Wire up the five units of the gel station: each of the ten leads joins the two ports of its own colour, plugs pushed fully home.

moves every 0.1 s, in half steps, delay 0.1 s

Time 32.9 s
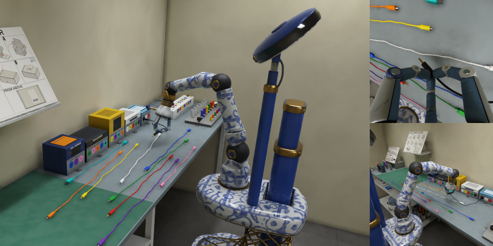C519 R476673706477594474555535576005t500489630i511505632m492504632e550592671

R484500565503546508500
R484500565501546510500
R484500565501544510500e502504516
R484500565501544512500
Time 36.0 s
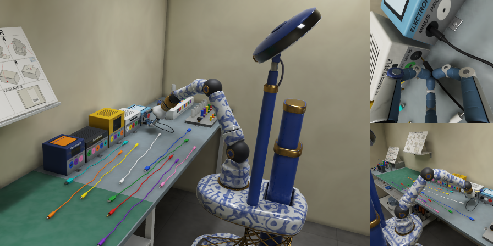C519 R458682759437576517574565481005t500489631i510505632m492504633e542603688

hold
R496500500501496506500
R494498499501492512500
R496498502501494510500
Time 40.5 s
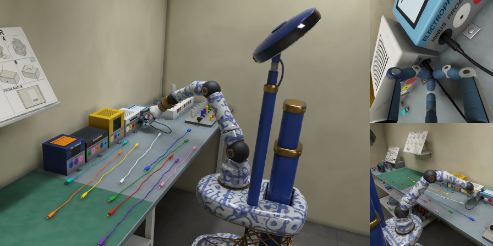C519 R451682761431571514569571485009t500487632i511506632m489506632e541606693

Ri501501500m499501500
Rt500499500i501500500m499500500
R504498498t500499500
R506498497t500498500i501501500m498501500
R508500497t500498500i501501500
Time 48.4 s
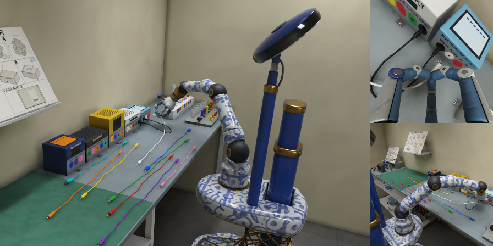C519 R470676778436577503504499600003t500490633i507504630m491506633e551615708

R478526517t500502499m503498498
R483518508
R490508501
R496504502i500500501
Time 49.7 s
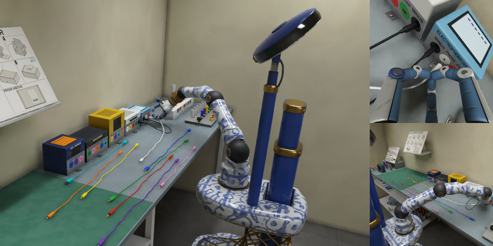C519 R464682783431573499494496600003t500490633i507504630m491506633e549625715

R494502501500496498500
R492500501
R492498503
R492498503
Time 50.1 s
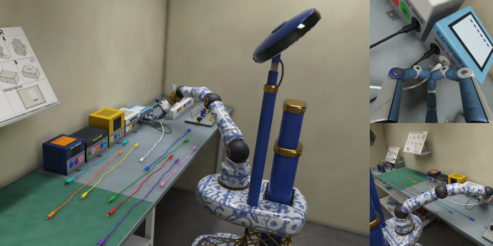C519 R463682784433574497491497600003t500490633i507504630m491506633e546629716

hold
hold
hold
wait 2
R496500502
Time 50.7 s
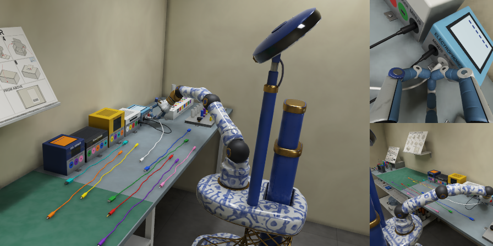C519 R462682784433574497491497600003t500490633i507504630m491506633e546630716

R492500503
R490502503
R490502503t500503498m504497497
Ri500500501m505497497
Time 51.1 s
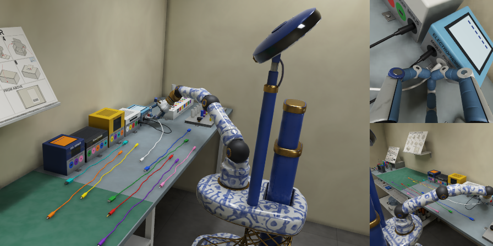C519 R461682784433574497491497600003t500490633i506504630m491506633e545631717

Rt500504498
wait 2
R490500503t500509494i494496495m512493491
R483500504t500516487i485491486m521488481
R479502506t500523480i478488476m528484469
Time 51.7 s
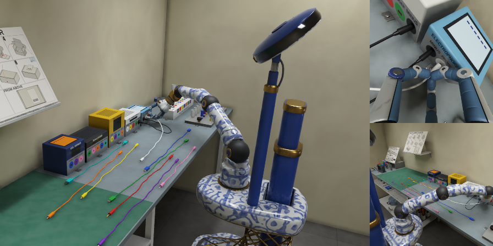C519 R461682785433574497491497600003t500490633i506503630m490506633e544633717

R479500506500500502500
R481500506t500523480m528483469
hold
Ri482489478
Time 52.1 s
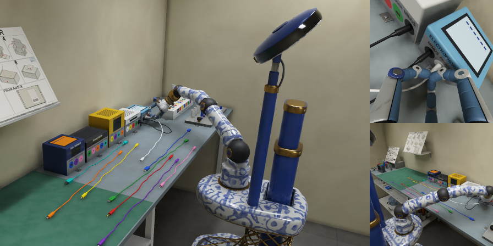C519 R459682785433574496491497600000t500490633i502502628m490506633e542637718

hold
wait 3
R492500501t500522483i484491482m526485473
R498500498t500516488i488493488m520489482
R500500496t500505496i495497496m508495495
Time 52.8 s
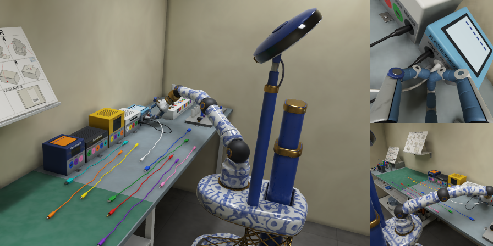C519 R459682785433574496491497600000t500489633i502501628m490505633e543635718

Rt500497500i505503501m498501500
Rt500496500i508504503m497501500
Ri508504503
Rm498501500
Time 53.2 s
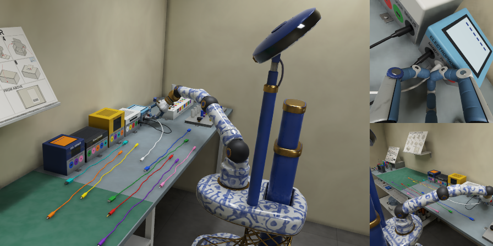C519 R459682785432574496491497600005t500488633i506504629m490506633e543633717

Rt500498500i504502502m498501500
R504500498i502502501
R506500499t500498500i503502501m498501500
R508500497m498501500
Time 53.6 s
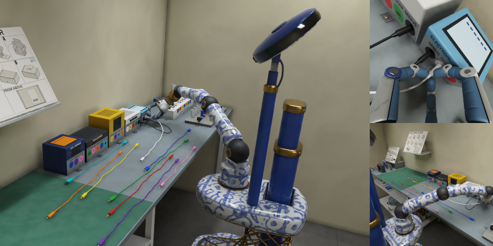C519 R460682785432574496491497600013t500485633i512507632m487507633e544633717

R508496497t500498500i502502500m498501500
R510476499t500496500i503502500m497502500
R513460495498500498500t500497500i503502500
R509458461493500491500
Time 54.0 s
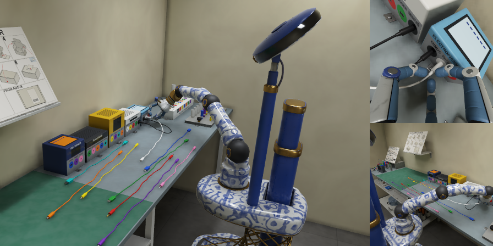C519 R461680784432574496491497600019t500482633i515509633m485508633e545630716

R503462422490502487500
R502476402488504486500
R500490397486504486500
R498498397484502484500
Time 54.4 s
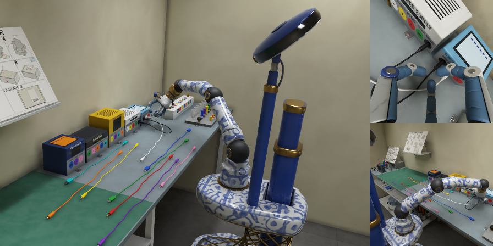C519 R463672770438578493493504600023t500480633i517510633m483510633e547616707

R498498395486502484500
R500498395486502484500
R500498395486502484500
R498500397486502482500
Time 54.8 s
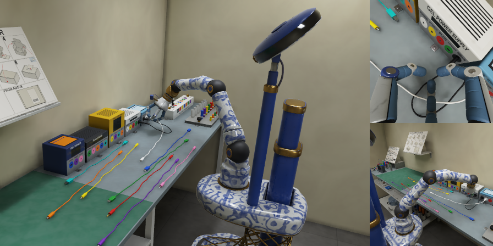C519 R463672747447583486497515599023t500480633i517510633m483510633e548604694

R498500397486504482500
R500500397486504484500
R500500397486502484500
R498498397488502482500
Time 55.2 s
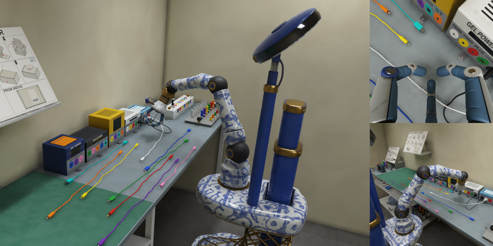C519 R463672723456587479503525597023t500480633i517510633m483510633e548597683

R498498397488504482500
R500500397488504484500
R500500397488504484500
R500500397488504482500
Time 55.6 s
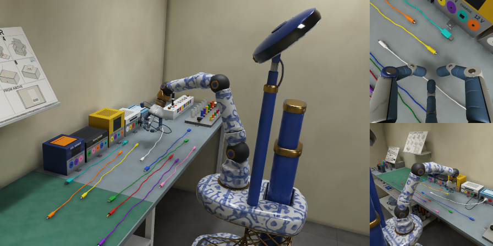C519 R463672703465590473509532594023t500480633i517510633m483510633e549593673

R500500397488504482500
R498502397488504484500
R500506397488504484500
R499522403488504482500
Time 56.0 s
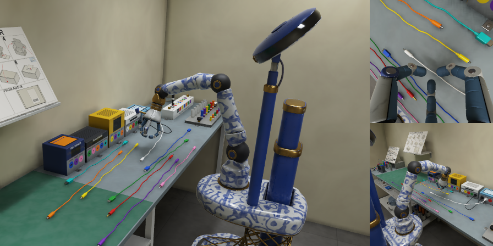C519 R463672677477591465517539590023t500480633i517510633m483510633e549592666

R498538413488502482500
R499548437491502487500
R500546466495502493500
R500536486
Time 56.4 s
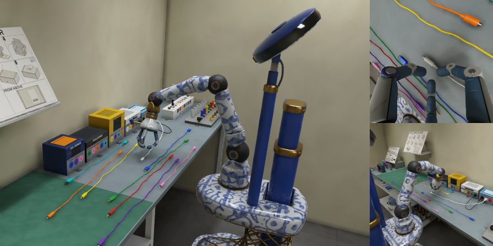C519 R463680658487590459525543587023t500480633i517510633m483510633e544593664

R500524498
R502514500
R500506502
hold
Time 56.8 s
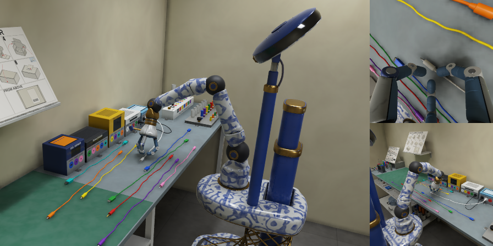C519 R463686656487590458525544586023t500480633i517510633m483510633e542594665

hold
hold
R497506496e497502508
R493514491500502498500
R495518493
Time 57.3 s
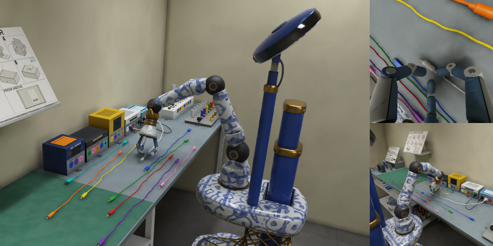C519 R463687656487590458526544586023t500480633i517510633m483510633e542594666

R497518494
R498514498
R500510498
R500506500
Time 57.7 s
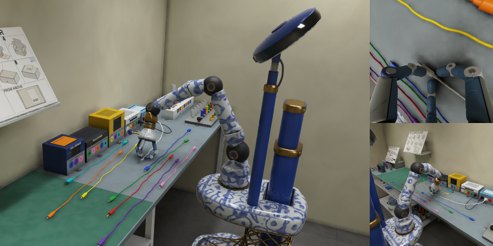C519 R462691655488590458527544586023t500480633i517510633m483510633e540595666

hold
hold
Rt500504500i498499501m502499501
Rt500506500i496498501m504498501
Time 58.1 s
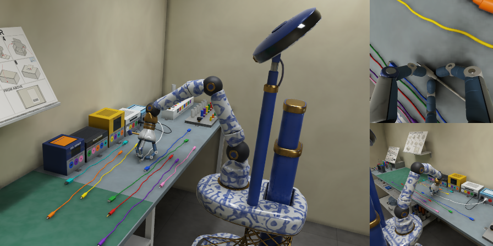C519 R462691655488590458527544586022t500480633i517509632m483509632e540595667

Rm504498500
Rt500504501i495498500m505498500
Rt500503501i495497500m505498500
R500504500m504498500
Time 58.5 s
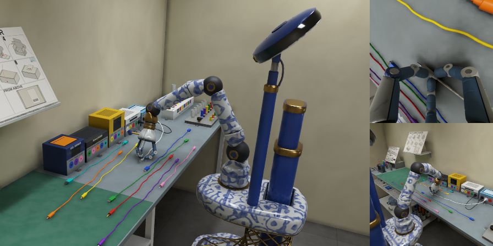C519 R462691655488590458527544586013t500486632i513507633m487507633e540595667

Rt500503501
Ri499500499m501499499
Rt500498501i497499498m503498498
Rt500499500i495497496m505497496
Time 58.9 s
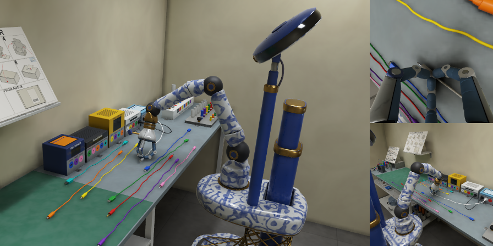C519 R462691655488590458527544586007t500489631i510506634m490506634e540595667

hold
R500498498
R500490498
R500484500
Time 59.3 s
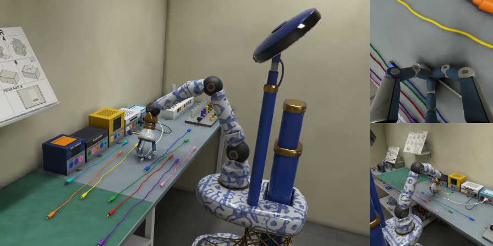C519 R462691655488590458527544586006t500488630i510504633m490505633e540595666

R500482500
R500480500m504499498
R500478500i496499498
R500478500
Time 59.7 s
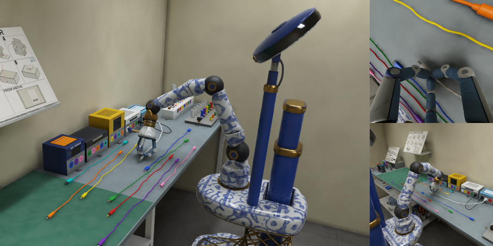C519 R462687655488590458527544586006t500488631i509504632m491504632e541594666

R500480500
R500488500
hold
hold
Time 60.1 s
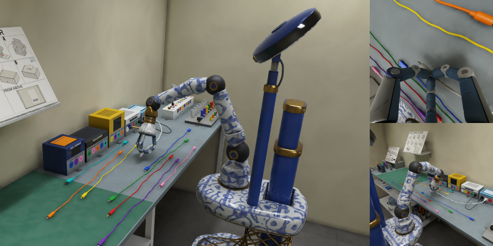C519 R462683655488590458527544586006t500488631i509504633m491504633e542594665

R500484502502512498500
R499466508506524497500
R497460528508534497500t500501500
R492464549508544497500
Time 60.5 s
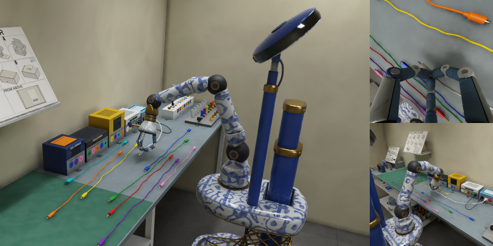C519 R462679656485591461535541584006t500488631i509504633m491504633e545592663

R490474565508548497500
R490484569508548499500
R487492573508548501500
R487496573508548503500
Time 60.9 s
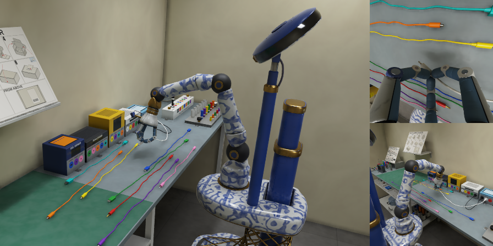C519 R460674667477593472560536572005t500489631i509504633m491504633e549590661

R489500575505548505500
R489500575503548506500
R487500575503548508500
R487500573503548510500
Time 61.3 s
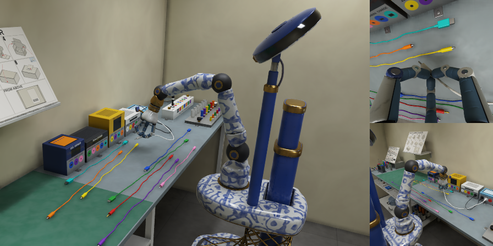C519 R457673686465593488583536542005t500489631i509504633m491504633e549590662

R489500573501548512500
R489502575498548514500
R487504573498546516500
R487506573498546518500
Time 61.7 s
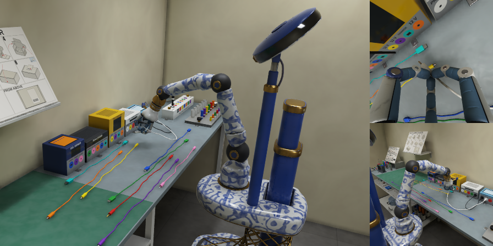C519 R454673703456590503589544510005t500489631i509504633m491504633e548591663

R487512573496546520500
R486522569496542520500
R480530552496530516500
R474534535497518510500
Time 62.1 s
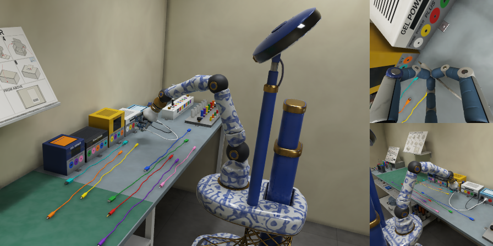C519 R450676720447583517581555479005t500489631i509504633m491504633e545593666

R476528517
R483518506t500500499
R490508503
hold
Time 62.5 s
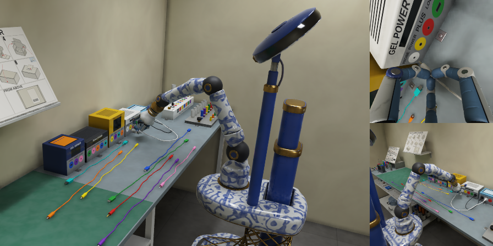C519 R446682725445581520576558472005t500489631i509504633m491504633e540596670

Rt500500501
hold
R500500500
hold
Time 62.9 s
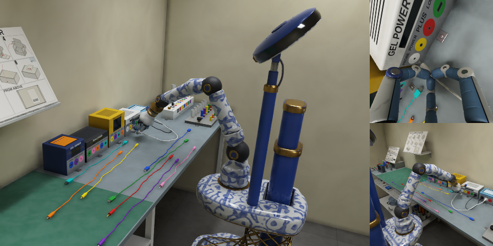C519 R445682725445581520576558472005t500489631i509504633m491504633e539596670

hold
R498498502
R494498501500500498500
R494498501
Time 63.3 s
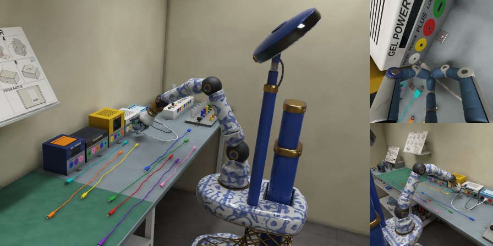C519 R445682725445581520576558472005t500489631i509504633m491504633e539597670

R494496503
R494496503
R492500503
R492500503
